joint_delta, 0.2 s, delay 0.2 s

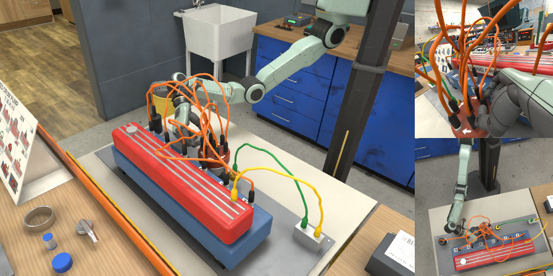R joints -52 54 58 57 -97 -8, 311 654 943, -73 -3 -69, -5 100 0, 10, tips 22 36 129, 23 77 131, 8 52 89, -14 48 79. Torso joints 488. Base. Camera -174 1406 1618, 42 -69 -59, -85 -52 -1

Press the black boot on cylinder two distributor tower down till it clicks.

R496495507500502504499t500500499i500498500m500501500r500501500 B500500500
